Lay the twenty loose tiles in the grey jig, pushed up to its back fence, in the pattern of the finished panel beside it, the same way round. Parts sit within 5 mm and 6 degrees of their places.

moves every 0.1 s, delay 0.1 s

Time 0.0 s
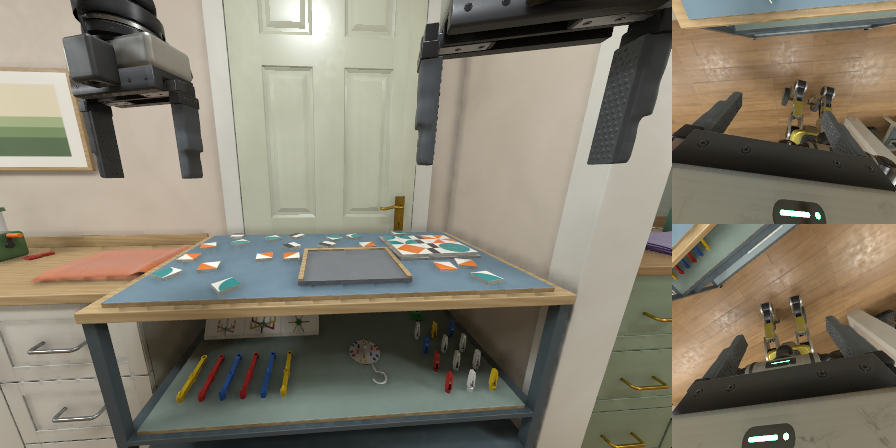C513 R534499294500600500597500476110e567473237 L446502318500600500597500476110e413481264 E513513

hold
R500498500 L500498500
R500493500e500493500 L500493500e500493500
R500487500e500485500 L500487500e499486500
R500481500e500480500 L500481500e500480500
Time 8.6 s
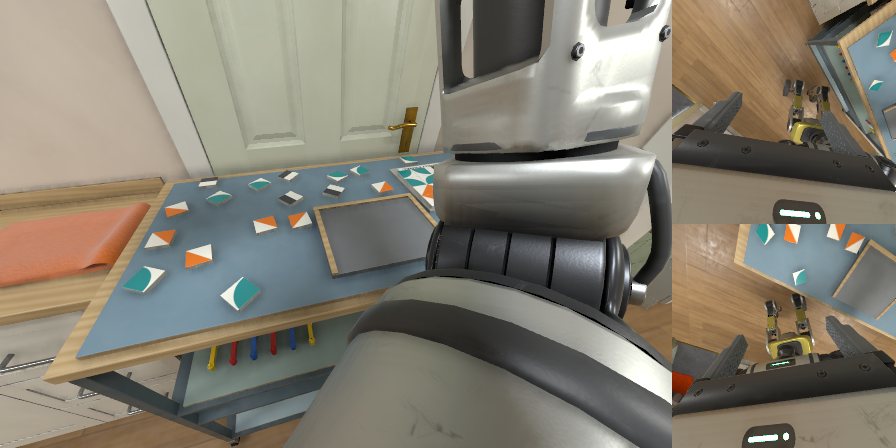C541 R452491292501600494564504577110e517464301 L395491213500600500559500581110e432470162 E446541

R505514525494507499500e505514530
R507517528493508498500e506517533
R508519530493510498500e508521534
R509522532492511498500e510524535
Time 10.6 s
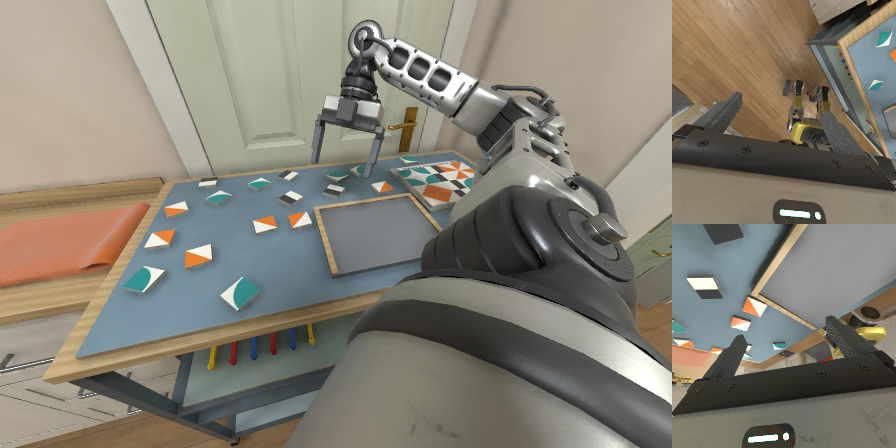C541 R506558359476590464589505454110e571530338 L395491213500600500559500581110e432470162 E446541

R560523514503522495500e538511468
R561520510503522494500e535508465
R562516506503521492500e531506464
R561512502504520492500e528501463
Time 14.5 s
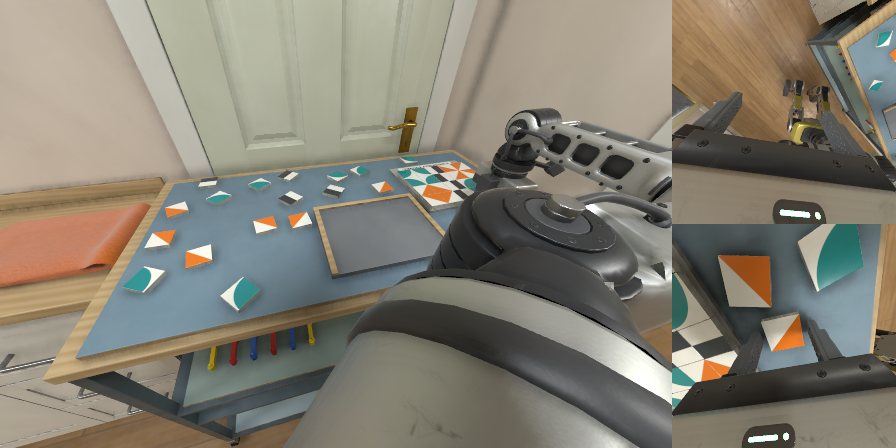C541 R589589354500600500516500401062e606536284 L395491213500600500559500581110e432470162 E446541

R500500500500500500479
R500500500
hold
hold
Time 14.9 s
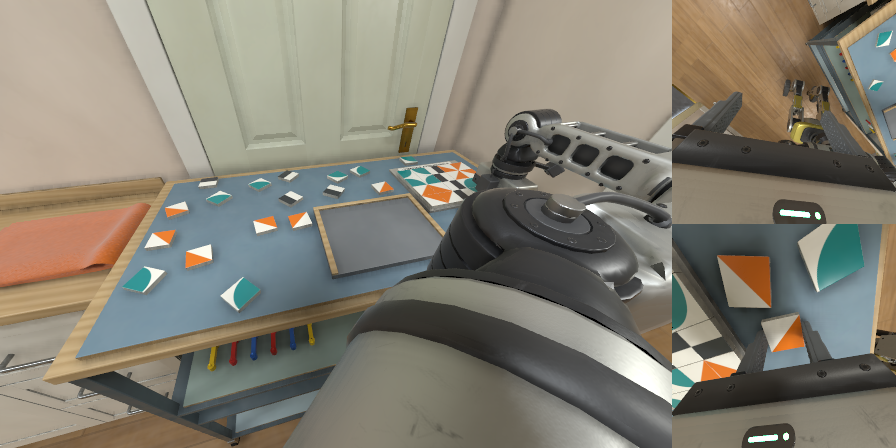C541 R589589354500600500516500401047e606536284 L395491213500600500559500581110e432470162 E446541

R500498500500500500490
R500488500
R499478500e500495502
R491476502e500495504
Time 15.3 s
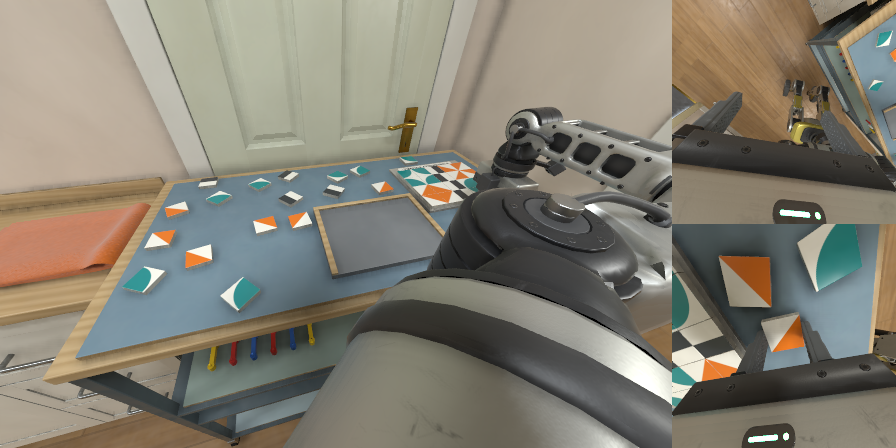C541 R590587354500600500516500401047e606535284 L395491213500600500559500581110e432470162 E446541

R481479504500499500500e499497509
R468485507500498500500
R458491509500498500500
R453496509500497500500
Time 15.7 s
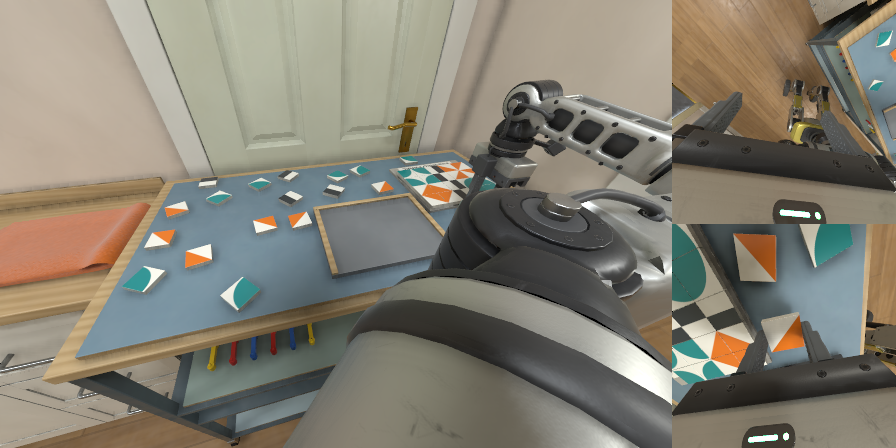C541 R582578356500600500517500401047e605533288 L395491213500600500559500581110e432470162 E446541

R452499509500497500500e492500530
R452500510500497500500e489502533
R453501510500497501500
R456502509
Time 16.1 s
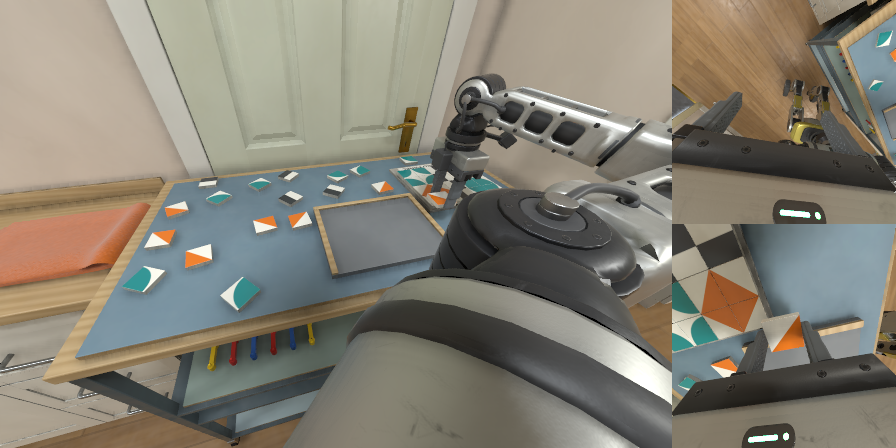C541 R561577360501600500521500402047e601532301 L395491213500600500559500581110e432470162 E446541

R461503507500498500500
R477505504
R493506502500499500505
R500505501
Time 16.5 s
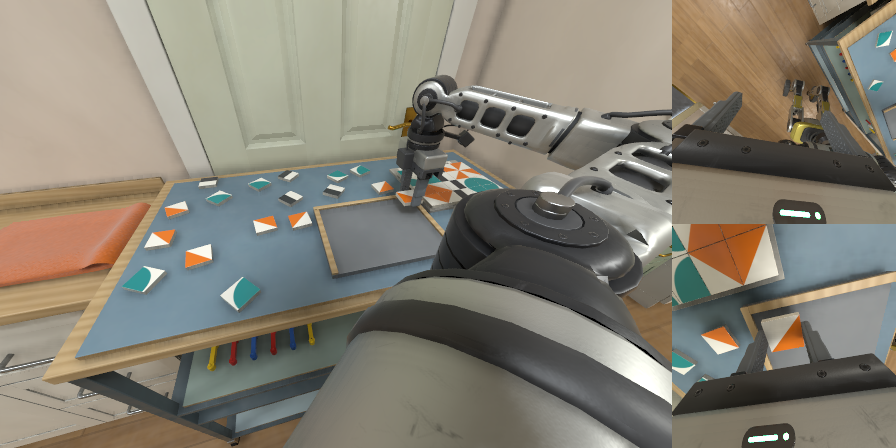C541 R545579363501600500524500403047e596531313 L395491213500600500559500581110e433470162 E446541

hold
hold
hold
hold
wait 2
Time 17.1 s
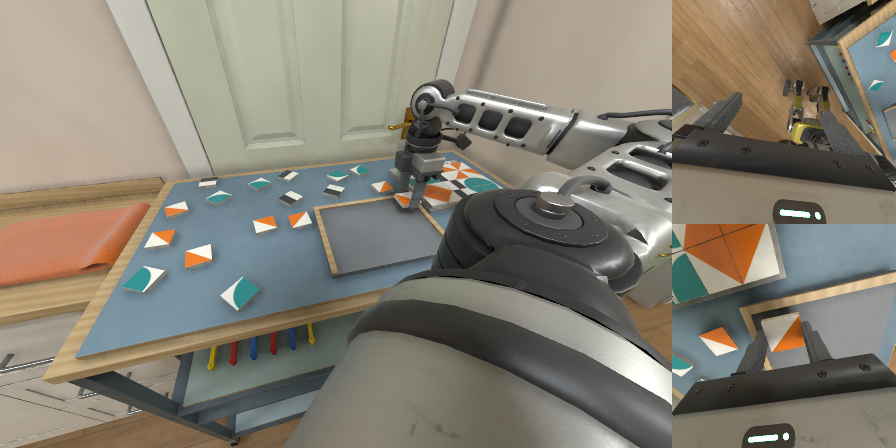C541 R545580363500600500525500403047e596531313 L395491213500600500559500581110e432470162 E446541

R501500499
hold
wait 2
R500506500500501501500
R500512500
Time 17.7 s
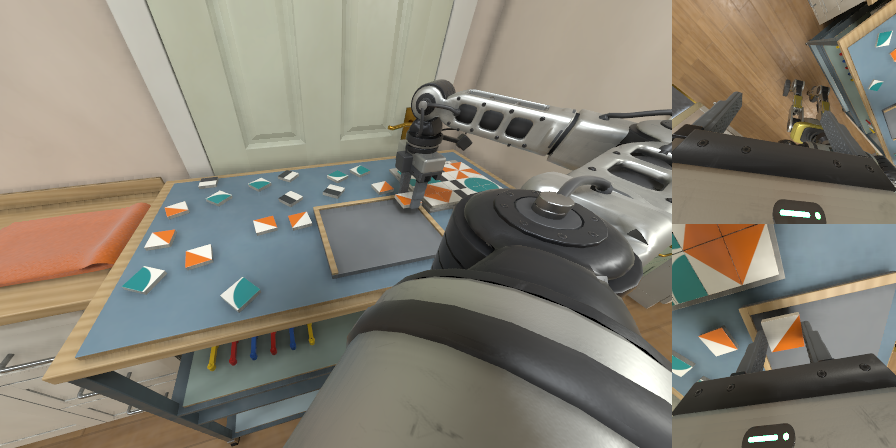C541 R545580363500600500525500403047e596531312 L395491213500600500559500581110e432470162 E446541

R500512501
R501508501501500500500e501504499
R502504502
R503502502
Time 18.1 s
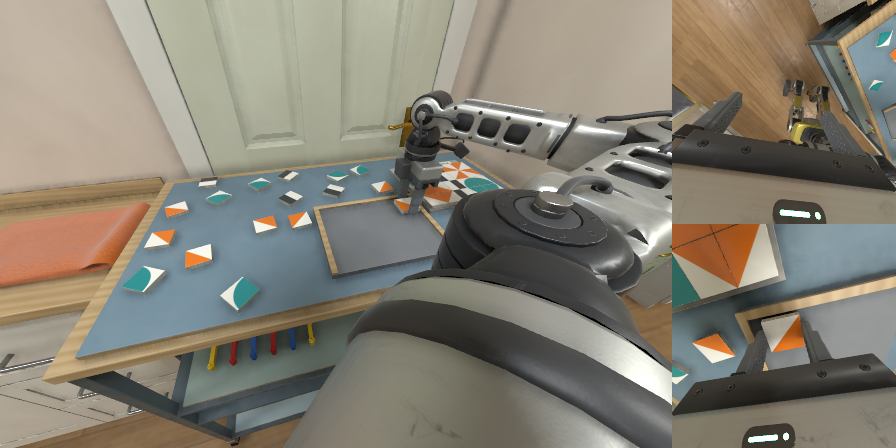C541 R546584363500600500524500403047e596531312 L395491213500600500559500581110e432470162 E446541

R502501502
R501501501500500500510
R501500501500500500505
R500500500
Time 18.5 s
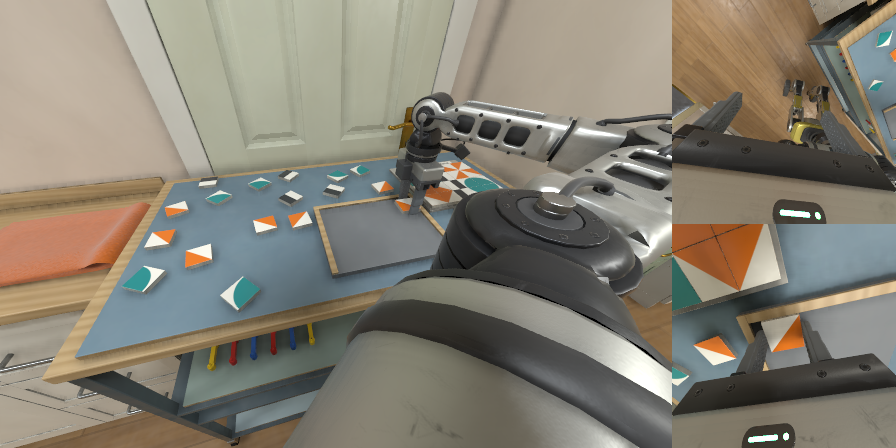C541 R546585364499600500524501403051e597532312 L395491213500600500559500581110e432470162 E446541

hold
R500498500
R500490500
R498482499500501500511
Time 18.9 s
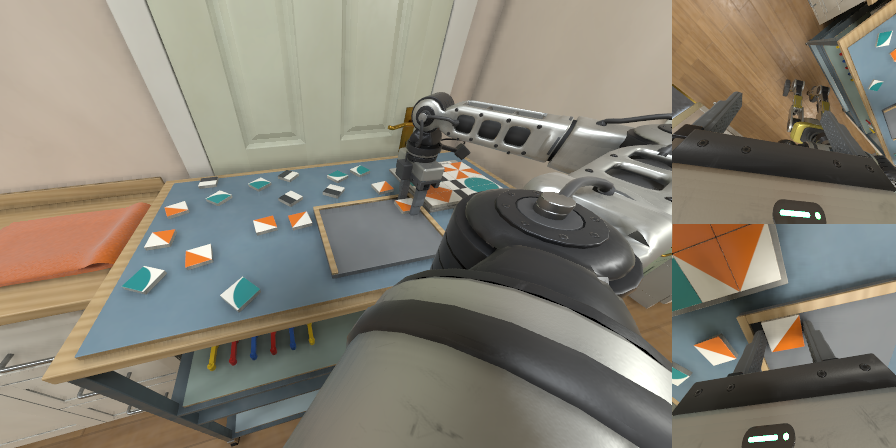C541 R546585364499600500524501403052e597532312 L395491213500600500559500581110e432470162 E446541

R487482497500506500500
R475487496500512500500
R461493494500518500500
R450497492499523500500
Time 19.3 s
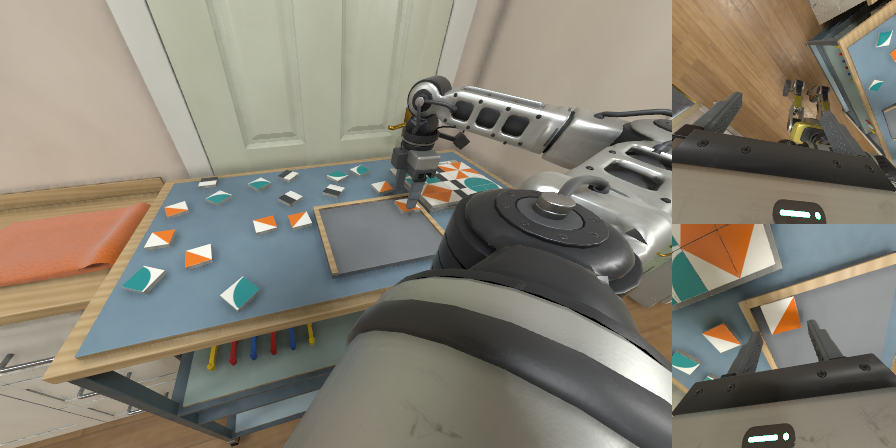C541 R541578363499600501515501401063e595531315 L395491213500600500559500581110e432470162 E446541

R445499490499525500500
R445500490500526500500
R445500490500526500500
R445500491500526500500
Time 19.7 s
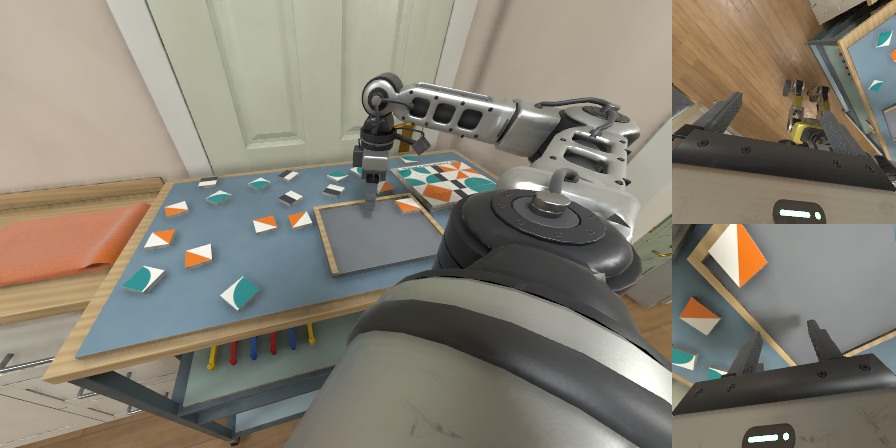C541 R518577359500600500479500402063e583531329 L395491213500600500559500581110e432470162 E446541

R446500491500526500500
R446500491500526501500
R445500491500526501500e453500523
R445500491500525500500e450498519 Le499498498
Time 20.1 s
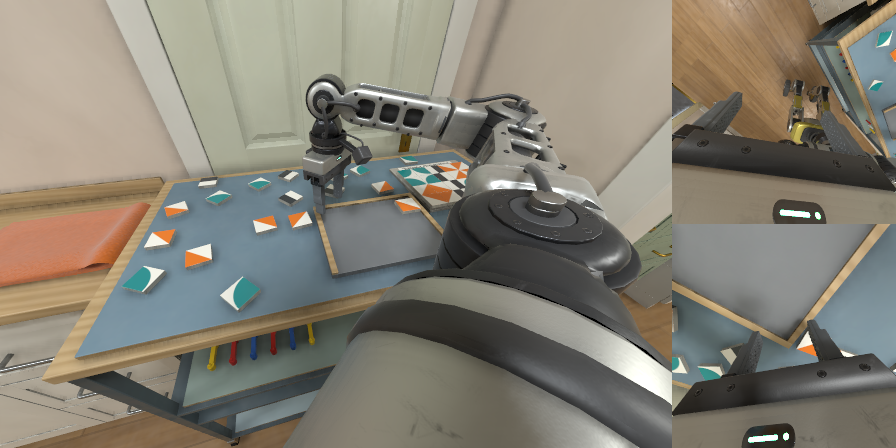C541 R495577355500600500444500417063e565532342 L395491213500600500559500581110e432470162 E446541

R445500491500525500500e448500516
R446502490500525501500e449502512
R452507491500523501500e454501507
R460511493501519500500
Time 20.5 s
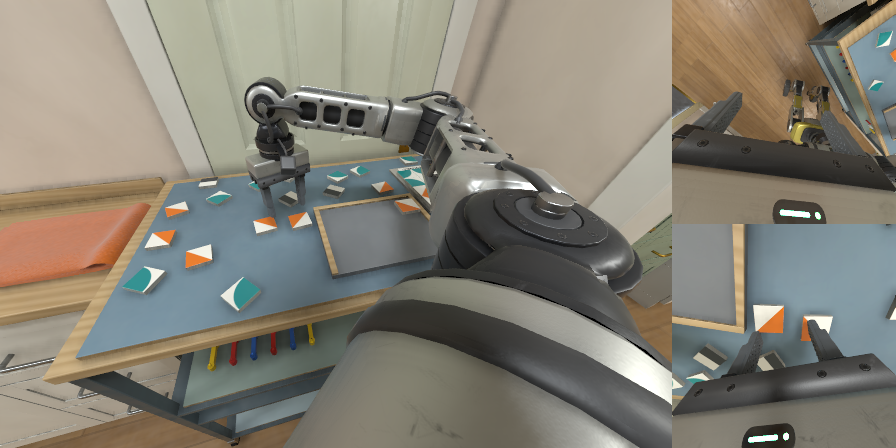C541 R471578351500600500418500443063e542533349 L395491213500600500559500581110e432470162 E446541

R477512496501512500500
R492510499
R500506501
hold
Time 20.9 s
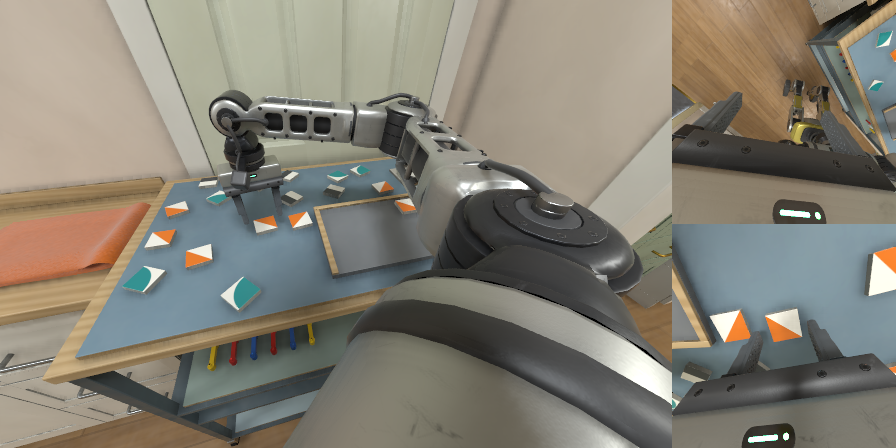C541 R460582349501600500408501460063e531534350 L395491213500600500559500581110e432470162 E446541

R501501500
hold
hold
hold
R499507501499500500500
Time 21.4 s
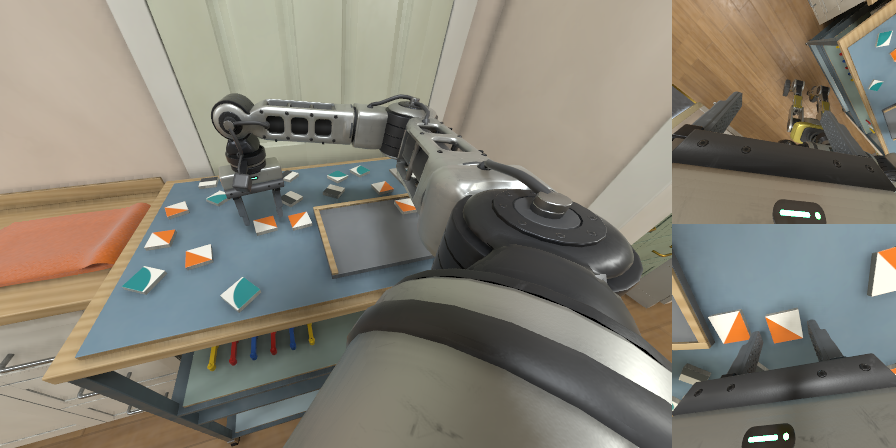C541 R460583349500600501408500460063e532534350 L395491213500600500559500581110e432470162 E446541

R498515501
R498515501
R499511500
R500506500
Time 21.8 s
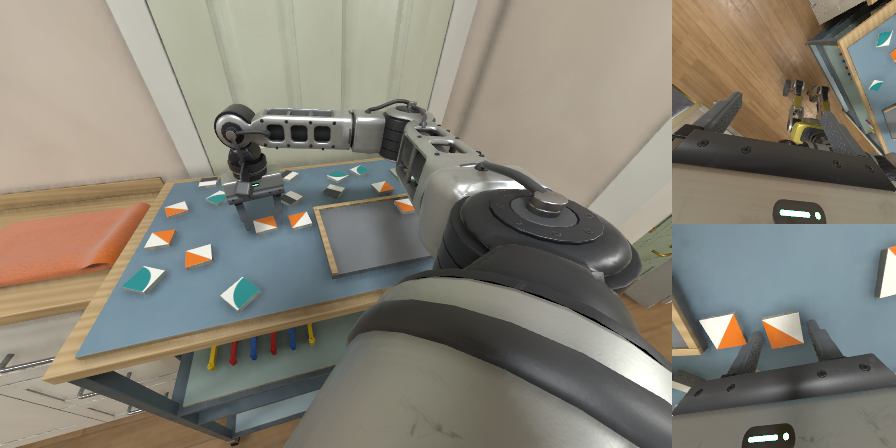C541 R459588350500600500408500460063e531536350 L395491213500600500559500581110e432470162 E446541

R500503500500500500479
R500500500
hold
hold
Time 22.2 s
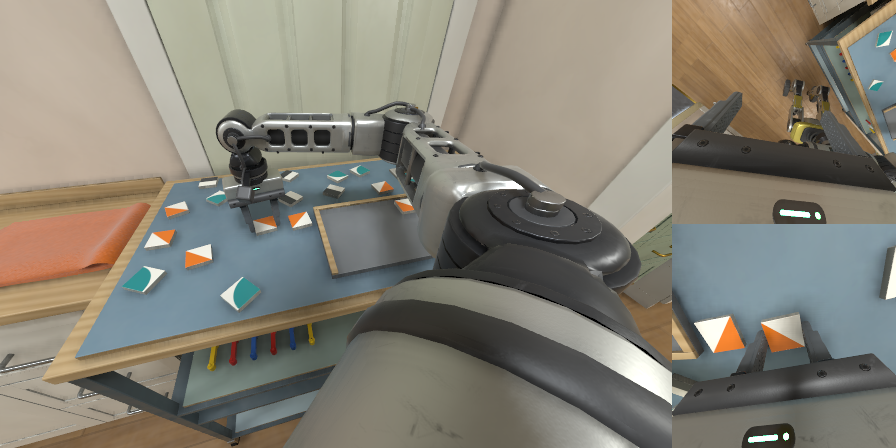C541 R459589350500600500408500460047e531536350 L395491213500600500559500581110e432470162 E446541

R500498500500500500490
R500488500
R502478500500499500500
R510475499500495500500
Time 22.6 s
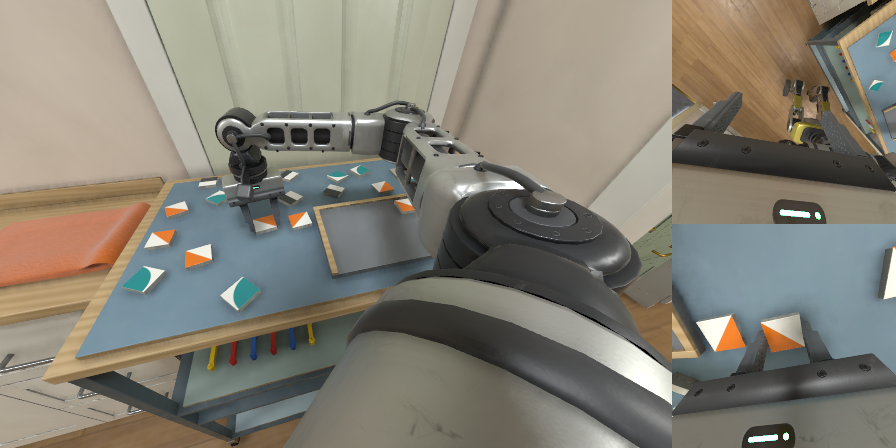C541 R459587350500600500408500460047e531536350 L395491213500600500559500581110e432470162 E446541

R522478499500491500500
R538485500500484500500
R550491500500478500500
R556496499500475500500
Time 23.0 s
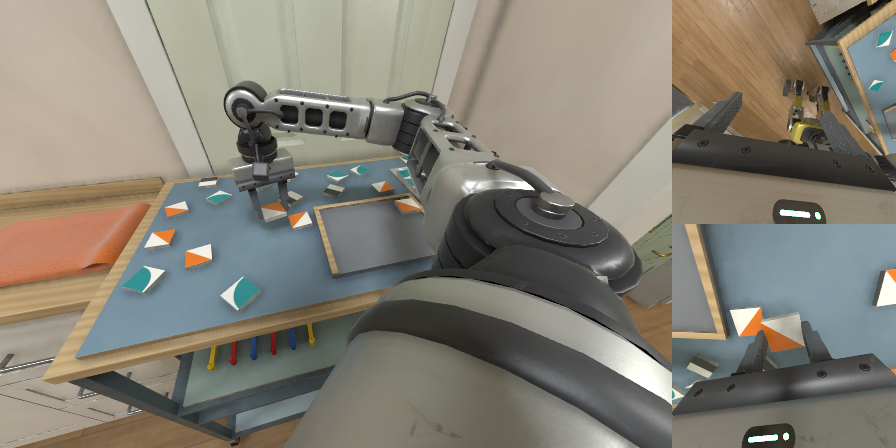C541 R469578350500600500415500447047e540533349 L395491213500600500559500581110e432470162 E446541

R557499499499474500500
R557501499499474499500
R557500499500475499500
R556500499500475500500
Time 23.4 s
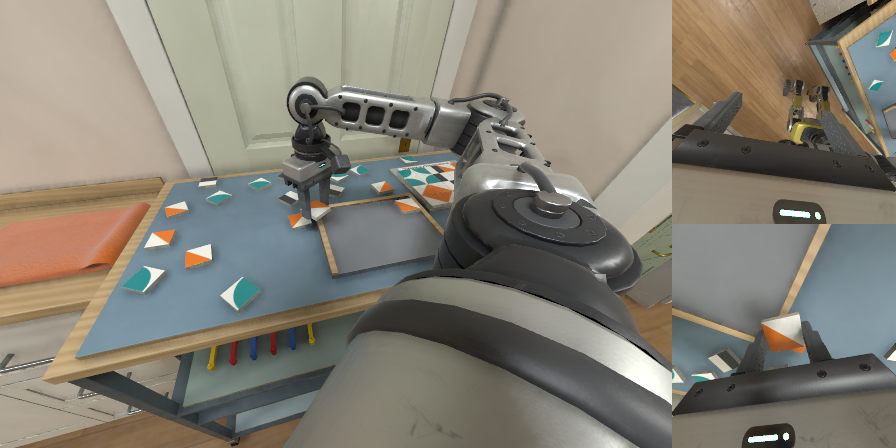C541 R493577349500600500441500419047e564532342 L395491213500600500559500581110e432470162 E446541

R556500499500475500500
R557500499500474499500e545500460
R557500499500474499500e541503457
R557500500500474500500e536504454
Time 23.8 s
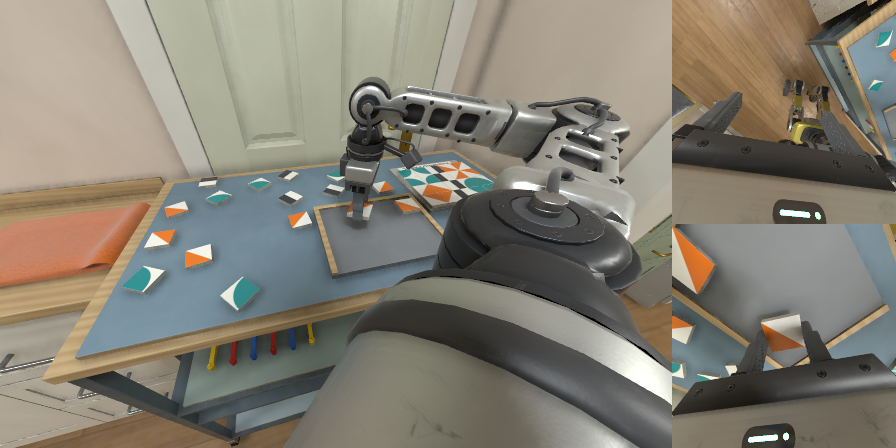C541 R518577349500600500475500403047e586531326 L395491213500600500559500581110e432470162 E446541

R556500500500475500500
R553501499500476499500
R546503499500479499500
R528505500500487499500
